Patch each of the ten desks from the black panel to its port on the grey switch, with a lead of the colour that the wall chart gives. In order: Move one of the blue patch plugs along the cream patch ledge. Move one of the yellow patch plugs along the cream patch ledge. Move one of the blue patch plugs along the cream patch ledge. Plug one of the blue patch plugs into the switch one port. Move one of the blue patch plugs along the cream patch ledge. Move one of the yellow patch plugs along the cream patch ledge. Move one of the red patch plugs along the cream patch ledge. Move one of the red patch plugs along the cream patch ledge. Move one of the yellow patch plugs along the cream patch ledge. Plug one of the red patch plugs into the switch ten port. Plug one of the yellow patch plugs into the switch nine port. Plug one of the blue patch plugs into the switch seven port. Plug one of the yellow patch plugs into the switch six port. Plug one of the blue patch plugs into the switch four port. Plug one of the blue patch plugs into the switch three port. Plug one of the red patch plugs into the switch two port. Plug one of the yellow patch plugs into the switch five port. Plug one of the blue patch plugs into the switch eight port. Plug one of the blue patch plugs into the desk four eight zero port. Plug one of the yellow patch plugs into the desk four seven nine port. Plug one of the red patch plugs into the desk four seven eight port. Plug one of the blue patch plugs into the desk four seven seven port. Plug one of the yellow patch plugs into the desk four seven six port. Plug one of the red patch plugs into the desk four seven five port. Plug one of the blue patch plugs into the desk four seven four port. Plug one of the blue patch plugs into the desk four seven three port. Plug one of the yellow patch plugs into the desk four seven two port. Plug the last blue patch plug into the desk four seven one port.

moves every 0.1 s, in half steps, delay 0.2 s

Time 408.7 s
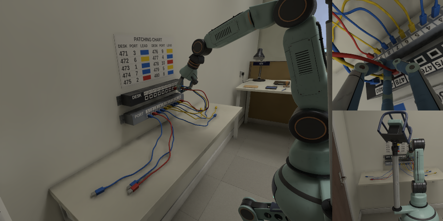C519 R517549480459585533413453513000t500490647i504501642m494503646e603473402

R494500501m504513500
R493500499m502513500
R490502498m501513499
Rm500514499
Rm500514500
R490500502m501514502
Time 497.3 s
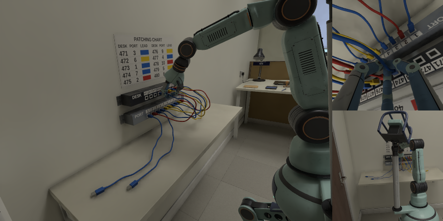C519 R497549454459585533413453514000t500490647i505501642m494503645e600473401

R491502509m500518504
R492502510m501517504
R492504510
R490504511m499519504
R487502510m495520505
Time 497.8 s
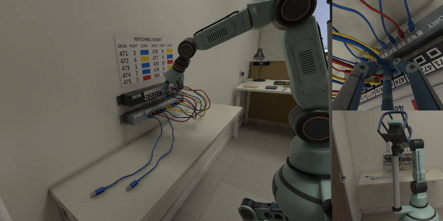C519 R497549455459585533413452514000t500490648i505501642m495502645e600474401

R487502510m493521505
Rm490523506
R486504508m489524506
R486502508
R486502508m489524506
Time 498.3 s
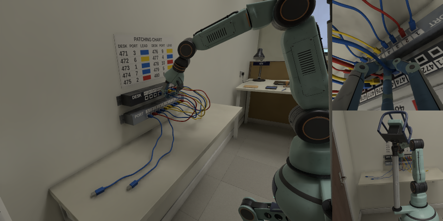C519 R497549456459585533413452514000t500490648i505501642m496502646e599474401

hold
hold
Ri511507503
Ri510507502
Ri510507502
Ri512507502m490523505
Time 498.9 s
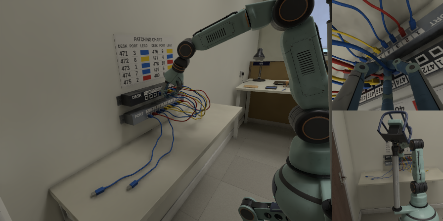C519 R497549456459585533413452514000t500490648i506502643m494503646e599474402

Ri513507502
Ri510506502
hold
hold
Rm491522505
